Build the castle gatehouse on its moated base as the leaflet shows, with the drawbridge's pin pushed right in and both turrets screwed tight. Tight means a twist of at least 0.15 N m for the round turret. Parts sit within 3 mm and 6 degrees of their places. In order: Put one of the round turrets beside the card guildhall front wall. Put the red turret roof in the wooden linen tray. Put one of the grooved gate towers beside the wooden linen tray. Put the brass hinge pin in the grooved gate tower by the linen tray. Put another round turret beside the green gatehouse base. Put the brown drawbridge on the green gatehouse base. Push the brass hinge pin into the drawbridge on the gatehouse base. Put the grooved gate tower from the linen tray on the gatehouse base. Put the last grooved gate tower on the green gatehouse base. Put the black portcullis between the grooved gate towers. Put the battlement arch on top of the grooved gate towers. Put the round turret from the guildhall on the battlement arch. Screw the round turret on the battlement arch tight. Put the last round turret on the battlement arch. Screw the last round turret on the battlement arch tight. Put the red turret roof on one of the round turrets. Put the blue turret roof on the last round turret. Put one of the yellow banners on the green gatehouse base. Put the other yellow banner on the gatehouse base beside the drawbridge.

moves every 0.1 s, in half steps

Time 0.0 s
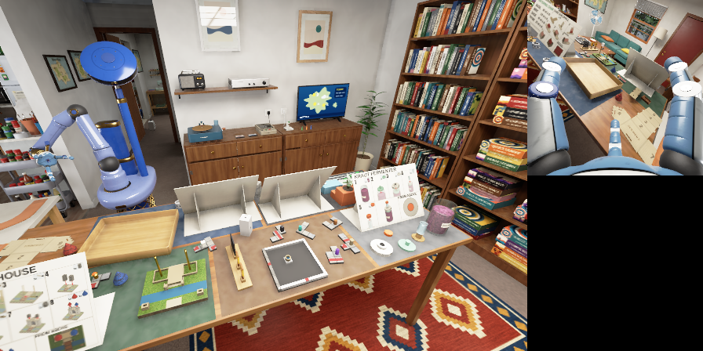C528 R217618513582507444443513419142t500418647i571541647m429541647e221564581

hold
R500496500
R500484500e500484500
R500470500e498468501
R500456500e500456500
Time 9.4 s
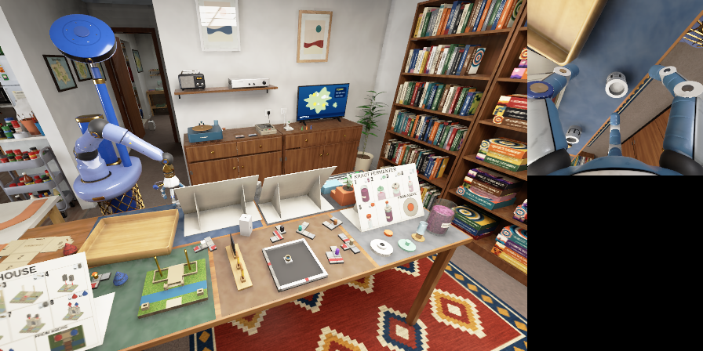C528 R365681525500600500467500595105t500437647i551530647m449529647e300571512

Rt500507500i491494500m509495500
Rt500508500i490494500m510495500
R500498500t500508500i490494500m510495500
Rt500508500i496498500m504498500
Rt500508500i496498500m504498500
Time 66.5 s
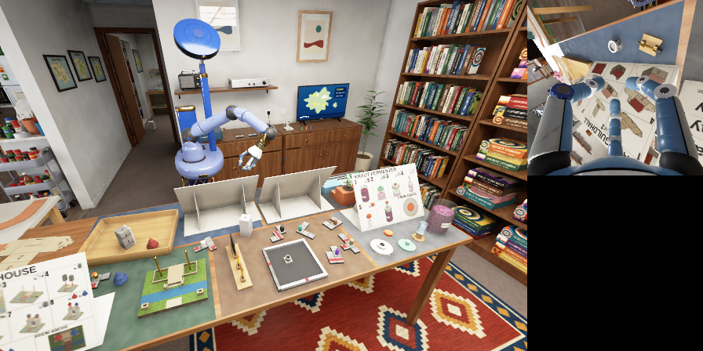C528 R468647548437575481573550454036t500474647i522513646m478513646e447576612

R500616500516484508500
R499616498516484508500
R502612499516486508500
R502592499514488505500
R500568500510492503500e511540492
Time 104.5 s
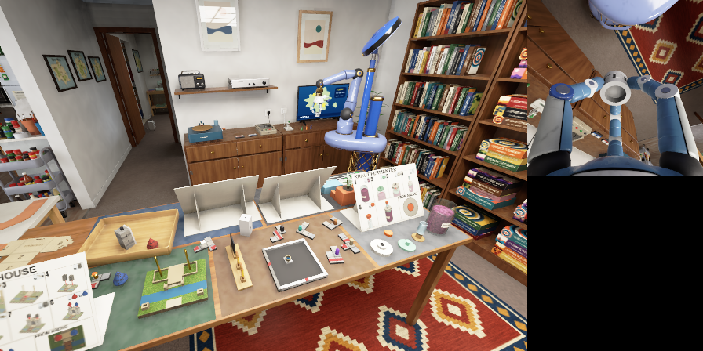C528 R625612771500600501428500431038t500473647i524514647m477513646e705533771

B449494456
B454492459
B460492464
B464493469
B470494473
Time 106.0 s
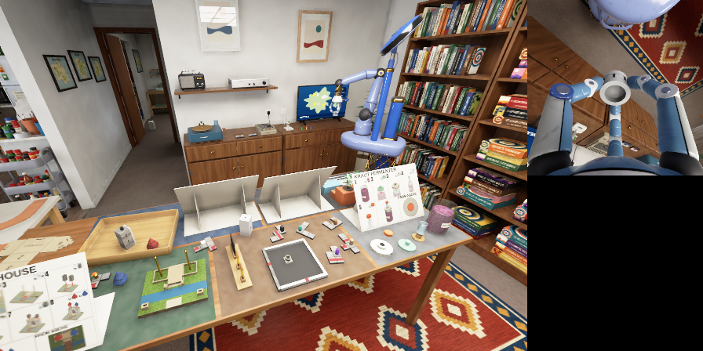C528 R666613777500600500415500447038t500473647i524514647m477513646e743533758

B483512494
B481513494
B479514493
B476516491
B473518490
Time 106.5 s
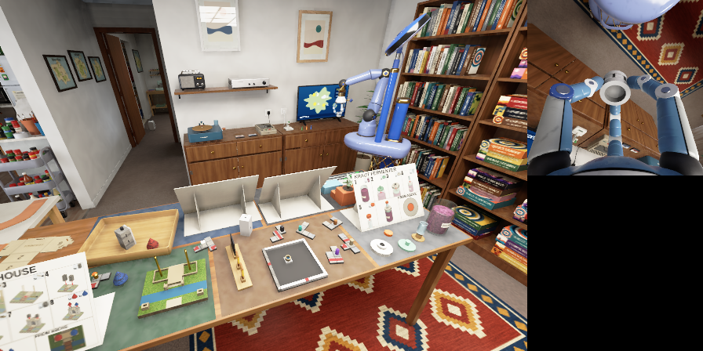C528 R672613768500600500414500449038t500473647i524514647m477513646e749533747

B470520490
B469522489
B467523488
B465524488
B462525487
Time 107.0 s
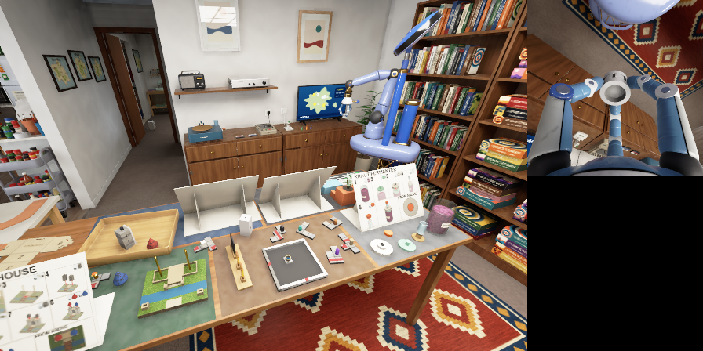C528 R681613752500600500412500453038t500473647i524514647m477513646e757533728

Rt500508497i489494496m508495497 B461527486
B460527486
B459528486
B457529485
B456530484
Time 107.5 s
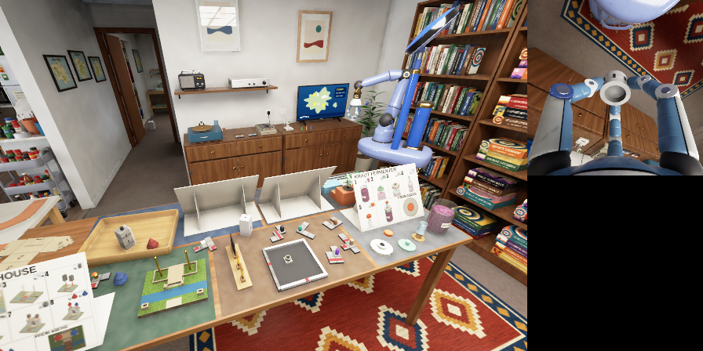C528 R693613731500600500409500458038t500473647i524514647m477513646e767533703

B455531484
B454531484
B453532484
B454532484
B454532484
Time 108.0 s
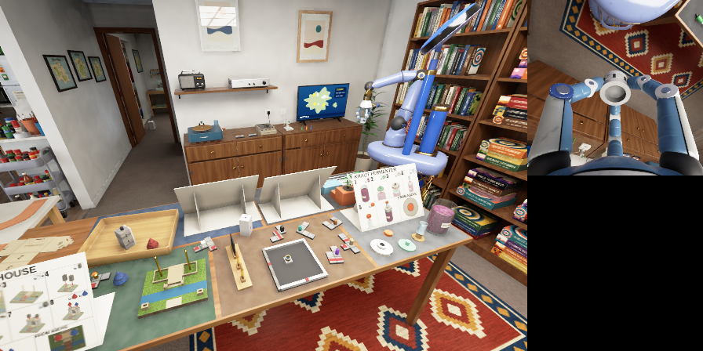C528 R704613707500600500407500463038t500473647i524514647m477513646e777533675

B454532484
B454532484
B454532484
B454531484
B455530484
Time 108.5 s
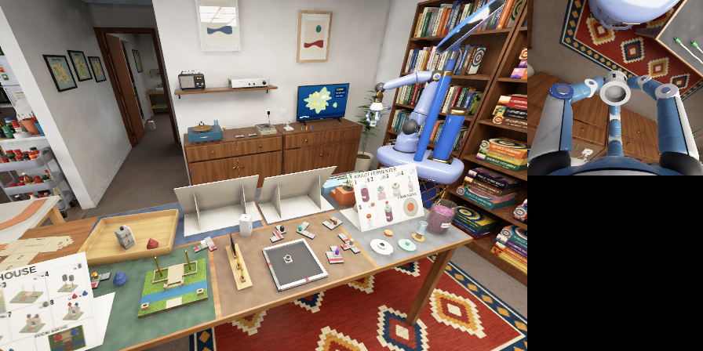C528 R714613682500600500405500468038t500473647i524514647m477513646e785533646

B457529484
B458529485
B459528486
B460528486
B462526486
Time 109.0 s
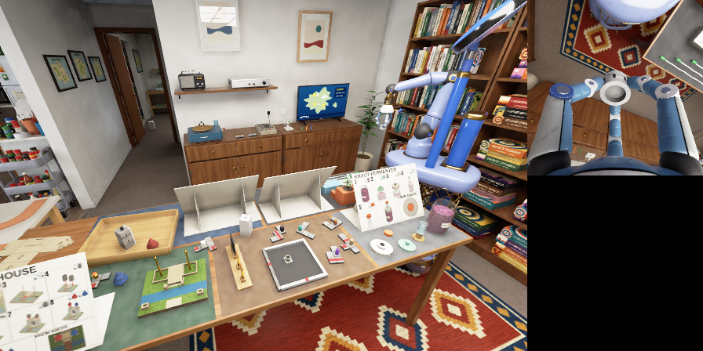C528 R723613659500600500404500474038t500473647i524514647m477513646e791533619

B463525487
B465524488
B467522489
B469520489
B472519490
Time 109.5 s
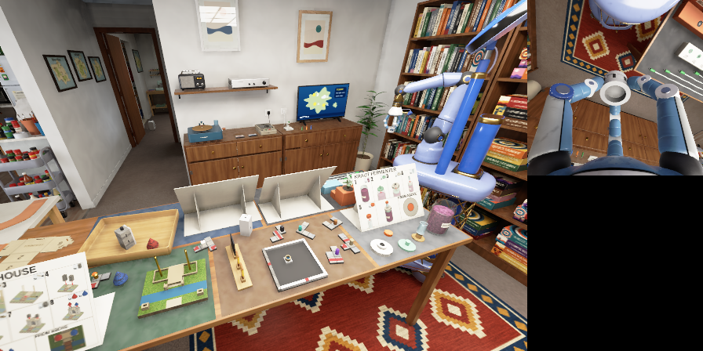C528 R728613640500600500402500478038t500473647i524514647m477513646e795533597

B474518491
B477516492
B479514493
B482512494
B484511494
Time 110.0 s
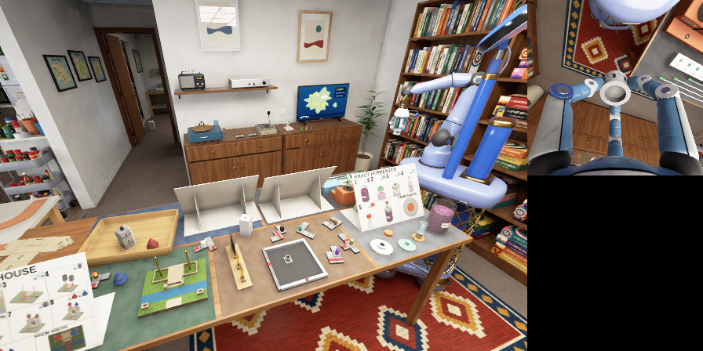C528 R731613628500600500402500481038t500473647i524514647m477513646e797533583

B487509495
B490507496
B493505498
B496503499
B498501499
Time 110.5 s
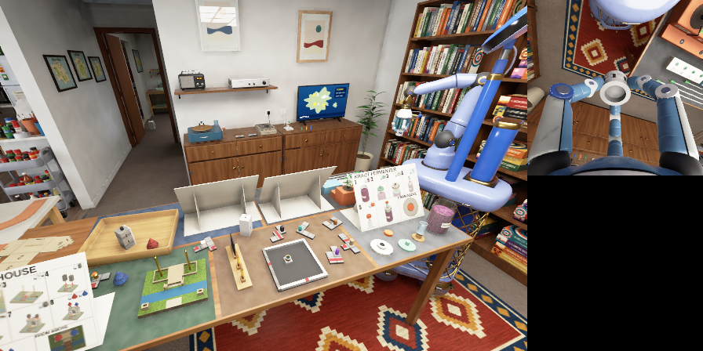C528 R732613622500600500402500482038t500473647i524514647m477513646e798533577

B496501499
B491502498
B486503496
B481504494
B475505493
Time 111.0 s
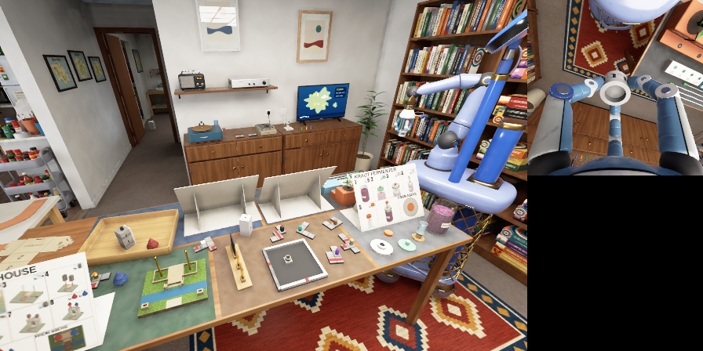C528 R735613618500600500401500483038t500473647i524514647m477513646e800533571

B469507491
Ri490492495 B464508489
B459509488
B455510487
B450512486
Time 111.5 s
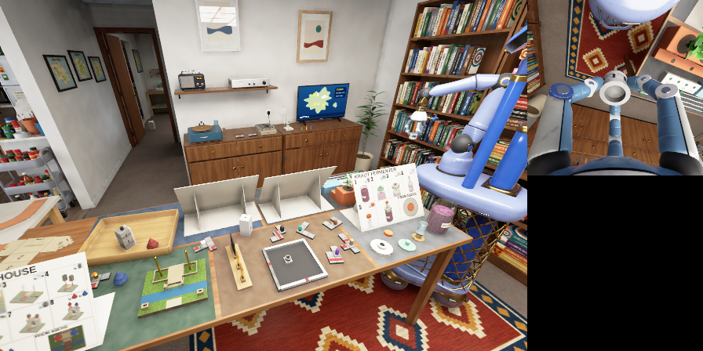C528 R746613602500600500401500487038t500473647i524514646m477513646e809533553

B446513485
B442514484
B439514482
B437515481
B435515481
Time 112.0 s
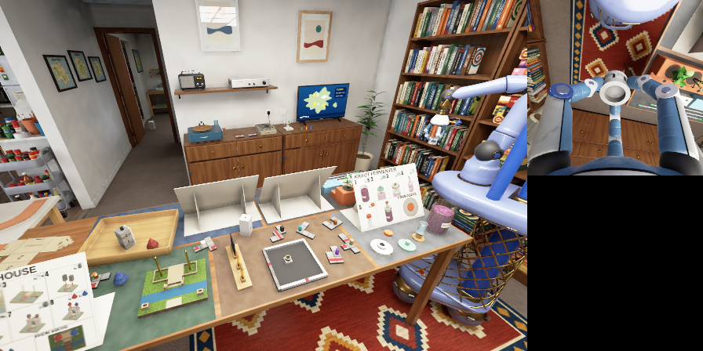C528 R762613575500600500400500493038t500473647i524514646m477513646e821533522

B432516481
B430517480
B429517480
B429517479
B429517479
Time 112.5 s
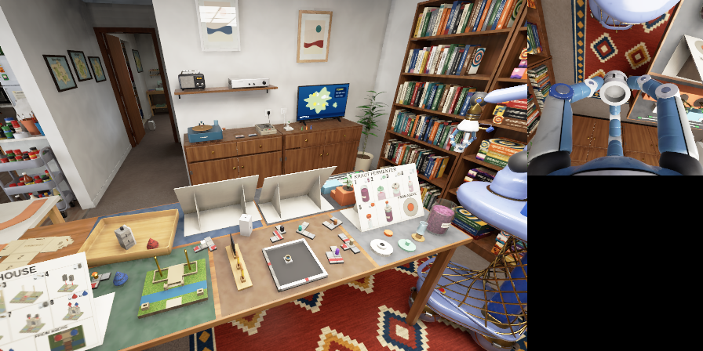C528 R777613542500600500400500500038t500473647i524514646m477513646e833533485

B429517480
Ri490494496 B429517480
B430516480
B432516480
B435516481
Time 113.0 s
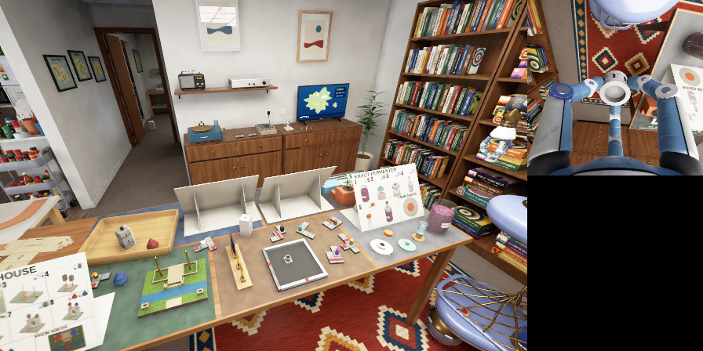C528 R791613508500600501400500507038t500473647i524514646m477513646e843533448

B437515482
B440514483
B442513484
B446513484
B452512485
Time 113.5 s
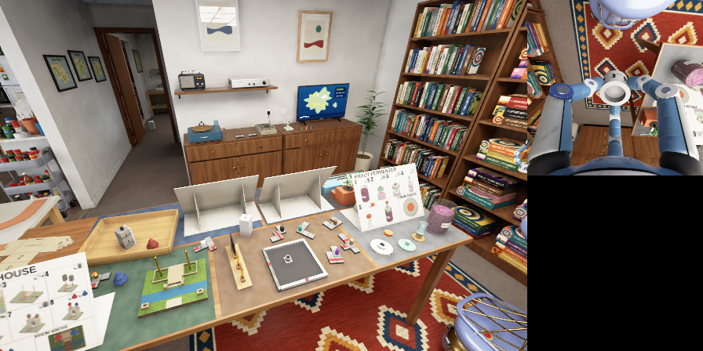C528 R801613478500600501401500514038t500473647i524514646m477513646e844532417

B455511487
B459509489
B464508490
B470507491
B474506493
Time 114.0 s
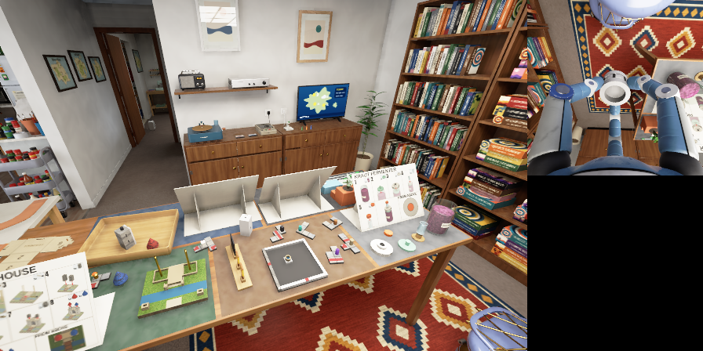C528 R806613459500600501402500518038t500473647i524514646m477513646e846532396

B480504494
B486503496
B492502498
hold
B500501500
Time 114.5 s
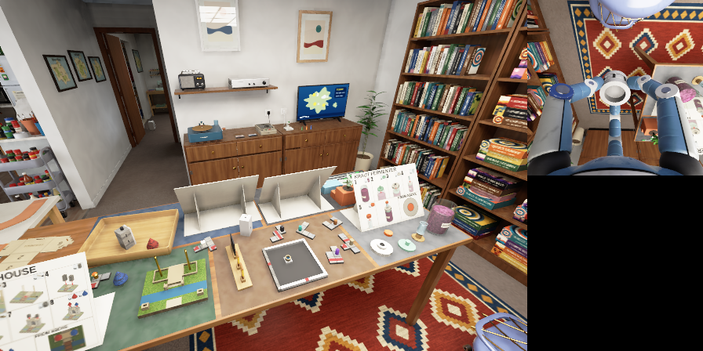C528 R808612452500600501402500519038t500473647i524514646m477513646e847532389

B501504500
B500507499
B500509499
B501511500
B501514500
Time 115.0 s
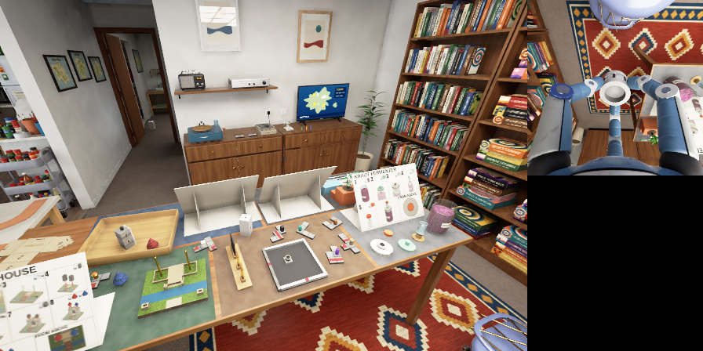C528 R804612451500600501402500519038t500473647i524514646m477513646e844532388

B501518499
B500520499
B501522499
B501524499
B501527499
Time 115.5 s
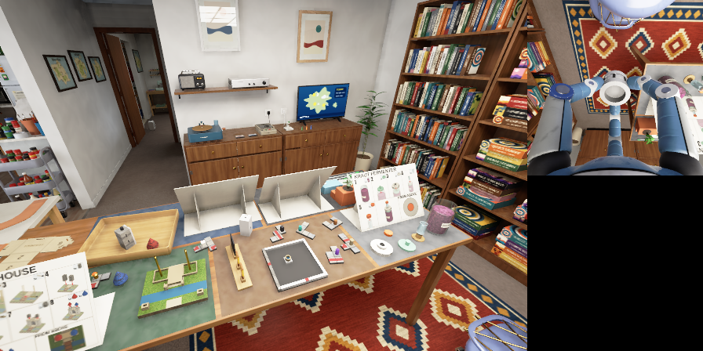C528 R794613449500600501402500519038t500473647i524514646m477513646e833532385

B501530499
B501532499
Rt500509497i491493496m509496497 B501534498
B501536498
B501538498
